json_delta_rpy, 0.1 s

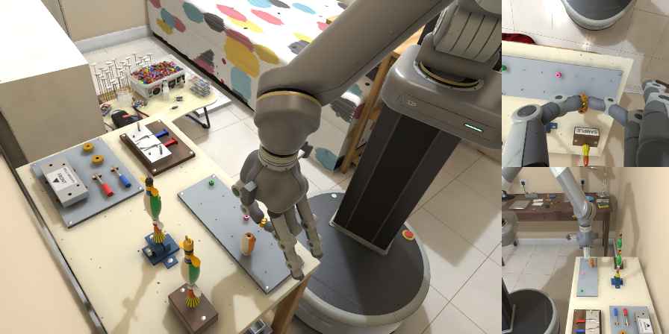R 526 -157 77, 1 0 -100, 18 98 0, 7, tips 0 -17 157, 30 105 172, 0 13 159, -30 108 170. Base. Camera 888 0 623, -62 -34 -71, -56 82 9

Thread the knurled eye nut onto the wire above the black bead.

{"arm": {"position": {"x": 6.7, "y": -8.1, "z": 20.5}, "rotation": {"roll": 0.1, "pitch": 0.2, "yaw": -2.7}, "grip": 0.00, "index": {"index_x": 0.0, "index_y": -1.4, "index_z": 0.8}}}
